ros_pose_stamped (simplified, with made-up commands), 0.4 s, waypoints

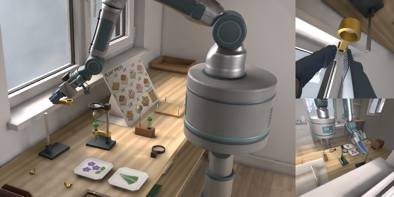R 728 121 242, 71 19 -68, -26 97 -1, 20. Camera -107 1435 882, 28 -88 -38, -95 -31 3
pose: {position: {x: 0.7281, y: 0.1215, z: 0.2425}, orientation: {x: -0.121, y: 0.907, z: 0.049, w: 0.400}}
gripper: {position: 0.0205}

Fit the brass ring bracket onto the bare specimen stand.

pose: {position: {x: 0.7246, y: 0.1656, z: 0.2677}, orientation: {x: -0.333, y: 0.847, z: 0.144, w: 0.389}}
gripper: {position: 0.0000}
